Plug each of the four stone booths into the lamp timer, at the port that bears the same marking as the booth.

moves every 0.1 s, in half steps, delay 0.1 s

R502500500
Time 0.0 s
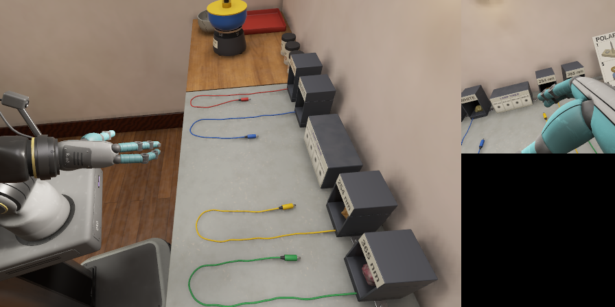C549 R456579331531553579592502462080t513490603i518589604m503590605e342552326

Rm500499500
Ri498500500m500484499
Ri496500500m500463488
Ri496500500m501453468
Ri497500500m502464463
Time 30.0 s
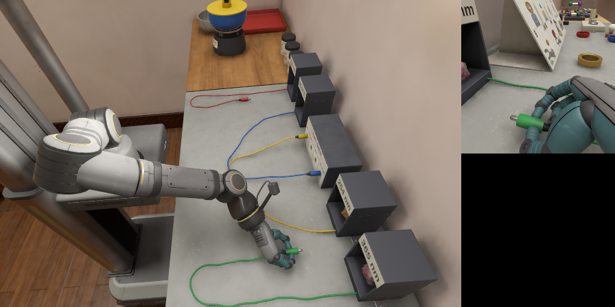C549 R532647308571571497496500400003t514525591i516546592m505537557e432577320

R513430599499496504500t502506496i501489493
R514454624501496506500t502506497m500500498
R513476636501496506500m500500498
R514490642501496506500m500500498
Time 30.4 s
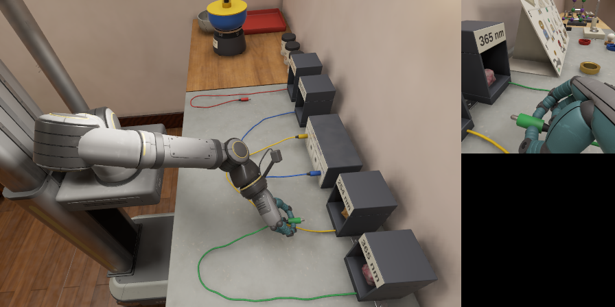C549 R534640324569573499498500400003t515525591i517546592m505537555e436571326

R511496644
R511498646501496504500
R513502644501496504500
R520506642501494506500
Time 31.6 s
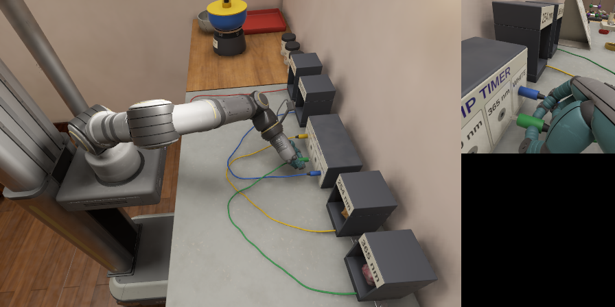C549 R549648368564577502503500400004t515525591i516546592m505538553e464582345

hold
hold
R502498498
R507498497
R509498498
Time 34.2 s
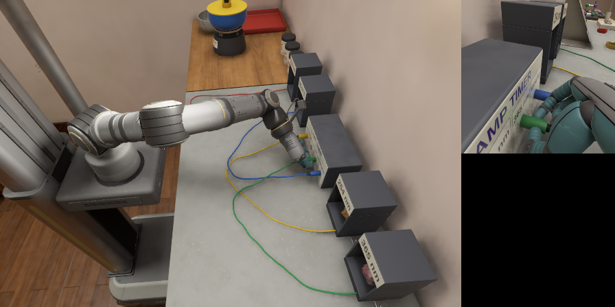C549 R555648369564577499499500400003t512527590i515546592m505538552e467585348

hold
Rt503515491i504483487
Rt503517490i505481486
hold
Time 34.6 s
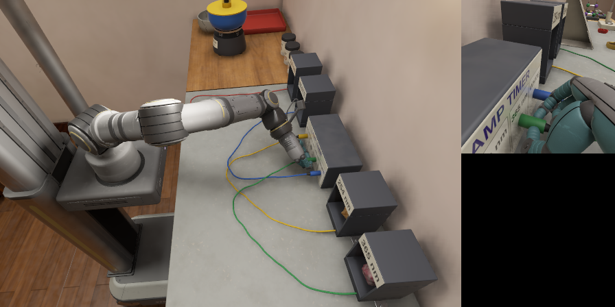C549 R554648369564577500499500400003t513526591i515546593m505538552e467585348

hold
R498498500t501509495i502490493
R500498500t500500499i500499500
Rt500499500i500501500
Rt500498500i499501500
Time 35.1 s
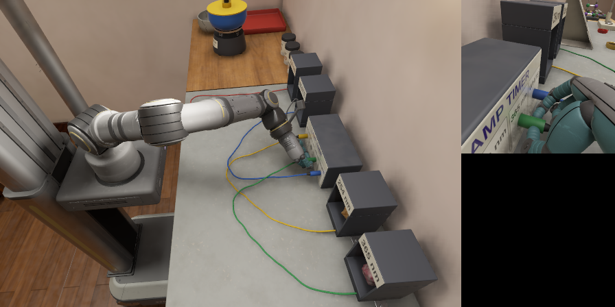C549 R554648369564577499499500400006t513524591i515548593m505538552e467585348

Rt500498500i499502499
Rt500497500i499502499
Rt500492500i499511498m500499504
Rt501495500i499509499m500498506
Rt501499500m500499507
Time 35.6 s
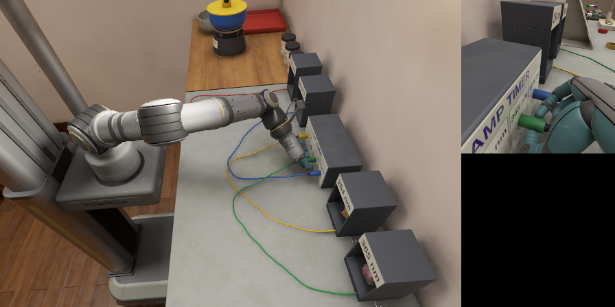C549 R554648369564577500499500400015t513518591i514556592m505537556e467585348

R496496499t501503500i500501500m500500505
R486482499m500500502
R473468502t500499500i500502500m500500502
R453456510m500500502
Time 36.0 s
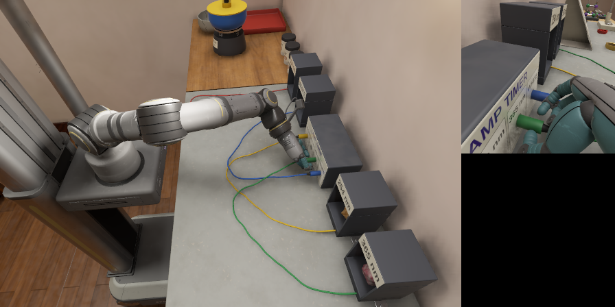C549 R552645369564577500499500400014t514520591i514559592m505536561e465583348

R435452525500498498500
R418462548501498496500
R405476567501498494500
R400490582499498494500
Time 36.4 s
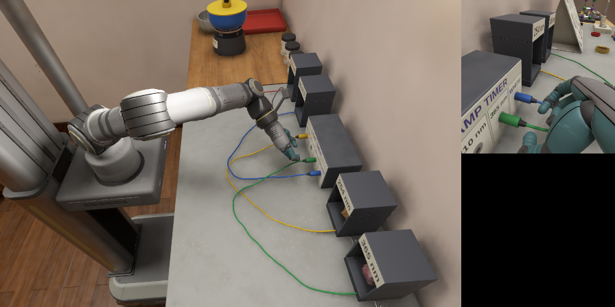C549 R541639375566575501500500400016t514519591i514560592m505536562e461576346

R400500591499498494500
R400510593499498494500
R404518592
R410530585501498496500
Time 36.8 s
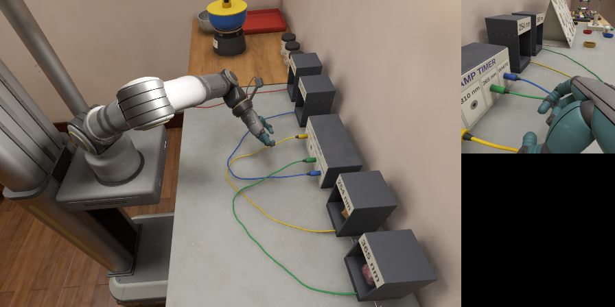C549 R523641392569573501502500400016t514519591i514560592m505536562e462574351

R420538575
R435542562500498498500
R451536545
R472524527
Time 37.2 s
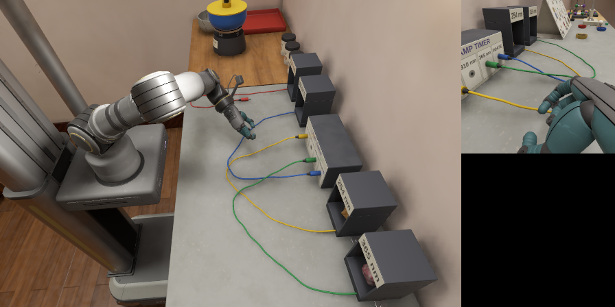C549 R513647401570572502503500400016t514519591i514560592m505536562e466577359

hold
hold
R498502500
hold
hold
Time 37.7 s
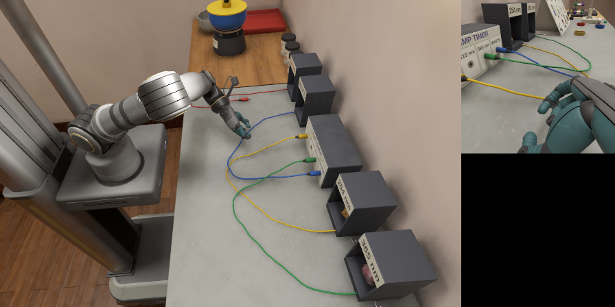C549 R512648402569572502503500400016t514519591i514560592m505536562e467578360

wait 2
B500505500
B499516500
B498530500
B497543500
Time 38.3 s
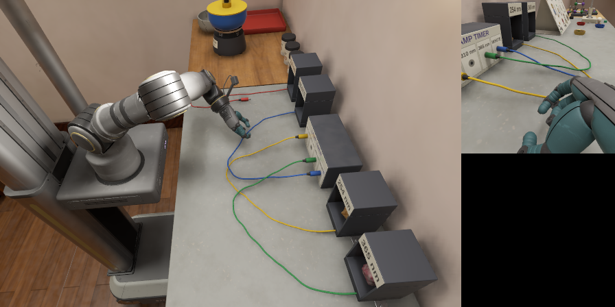C549 R512648406569572502503501400016t514519591i514560592m505536562e466578367

B497552501
B497558501
B497560500
B497558500
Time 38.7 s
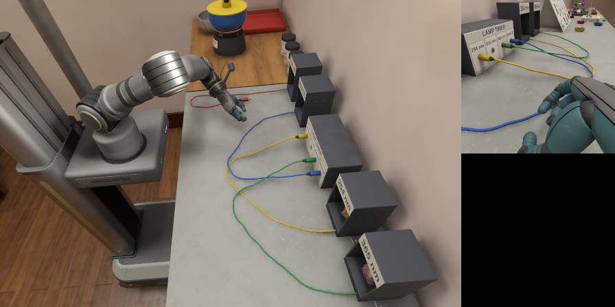C549 R508648433569572502503500400016t514519591i514560592m505536562e463578391

B497552500
B498542501
B498530501
B499516500
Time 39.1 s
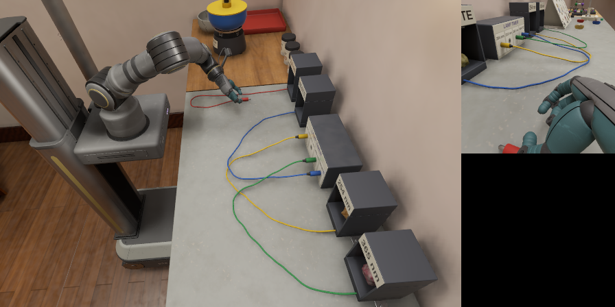C549 R506648453569572502503500400016t514519591i514560592m505536562e461578410

hold
hold
hold
hold
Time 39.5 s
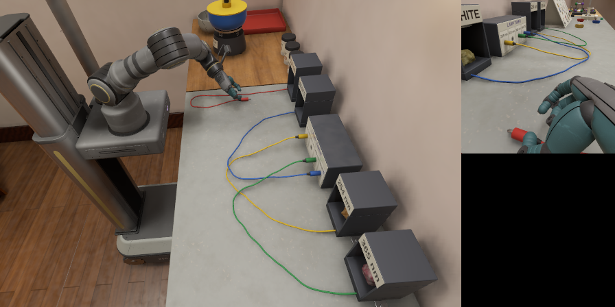C549 R506648453569572502503500400016t514519591i514560592m505536562e461578411

hold
hold
R504516499500502502500
R508530500499502504500
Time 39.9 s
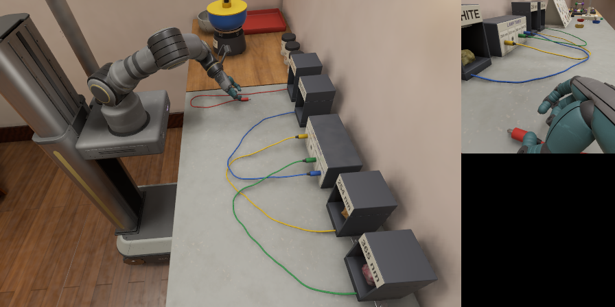C549 R506649453569572502502500400016t514519591i514560592m505536562e461578411

R514536501
R516530500
R515526499
R513522499t500503500i500497500
